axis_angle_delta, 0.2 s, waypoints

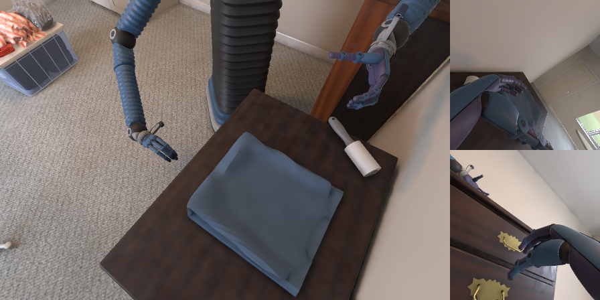R 741 -438 177, 68 67 -30, 39 3 92, 47, tips 15 10 144, 23 72 142, 6 73 142, -10 73 137. L 836 62 599, 13 -99 -1, -96 -13 24, 116, tips 15 27 139, 23 -111 142, 6 -111 142, -11 -111 137. Camera 1244 -322 1007, -51 10 -85, 18 98 1

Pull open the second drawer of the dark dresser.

right position: 1.9 0.4 -4.7; rotation: -0.87 -0.38 0.32 7.8; gripper: 4.8; thumb: 0.0 0.0 0.0; index: 0.0 0.1 0.0; middle: 0.0 0.0 -0.1; ring: 0.0 0.1 0.0
left position: 0.0 0.0 0.0; rotation: -0.73 -0.66 -0.19 0.1
